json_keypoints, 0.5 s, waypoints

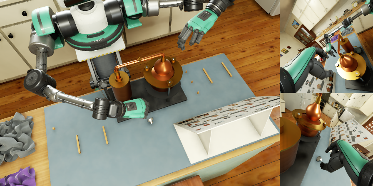R 543 85 137, -12 18 -98, 8 98 17, 25, tips 15 19 124, 15 75 125, 6 43 74, -10 40 66, -21 39 59. L 431 323 335, 14 -31 -94, -35 87 -34, 44, tips 15 -17 125, 24 -77 126, 7 -76 126, -10 -40 66, -22 -39 60. Base. Camera 930 14 929, -51 11 -85, 31 95 -7
{"right": {"points": [558.1, 63.7, 254.1, 541.3, 62.7, 133.1, 544.9, 107.3, 140.8], "thumb": [15.0, 18.6, 124.5], "index": [15.1, 74.6, 125.3], "middle": [6.2, 43.4, 73.7], "ring": [-9.7, 40.2, 66.1], "little": [-21.4, 39.3, 59.4]}, "left": {"points": [414.2, 360.8, 448.1, 419.6, 351.1, 324.4, 442.3, 295.5, 346.2], "thumb": [14.6, -17.5, 124.7], "index": [23.6, -76.7, 125.9], "middle": [6.7, -76.0, 125.6], "ring": [-10.1, -40.0, 65.7], "little": [-21.7, -39.0, 59.8]}, "base": [0.0, 0.0, 0.000]}

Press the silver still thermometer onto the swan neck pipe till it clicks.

{"right": {"points": [581.0, 90.3, 226.3, 563.7, 85.7, 104.8, 561.5, 136.8, 114.4], "thumb": [15.0, 14.2, 124.6], "index": [14.7, 78.9, 125.6], "middle": [6.2, 43.4, 74.3], "ring": [-9.8, 40.6, 66.2], "little": [-21.6, 39.6, 59.3]}, "left": {"points": [414.0, 360.7, 448.0, 419.1, 351.3, 324.3, 442.0, 295.4, 346.1], "thumb": [14.5, -17.6, 124.7], "index": [23.5, -76.8, 125.8], "middle": [6.7, -76.1, 125.5], "ring": [-10.1, -40.0, 65.8], "little": [-21.5, -39.0, 59.8]}, "base": [0.0, 0.1, 0.000]}
